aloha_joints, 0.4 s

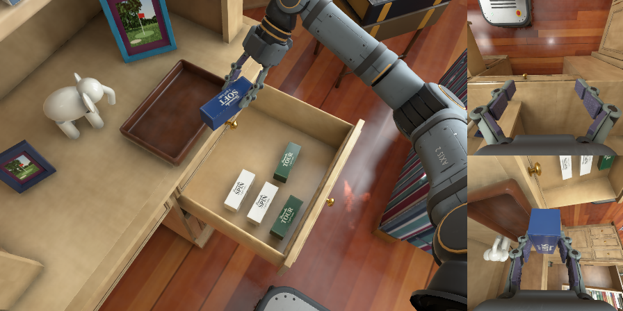R joints 21 59 80 92 -95 -76, 511 -416 428, 21 56 -80, -95 29 -5, 44. L joints -2 134 119 129 -68 22, 401 336 553, 0 0 -100, 0 100 0, 106. Torso joints 588. Camera 274 -25 1029, 24 -37 -90, -85 -52 -1
[-0.036, 2.336, 2.079, 2.252, -1.194, 0.387, 1.00, 0.360, 1.023, 1.395, 1.607, -1.658, -1.329, 0.42, 0.588]

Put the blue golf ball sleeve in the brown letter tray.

[-0.029, 2.326, 2.082, 2.246, -1.201, 0.392, 1.00, 0.799, 0.650, 1.016, 1.133, -1.809, -1.437, 0.33, 0.589]
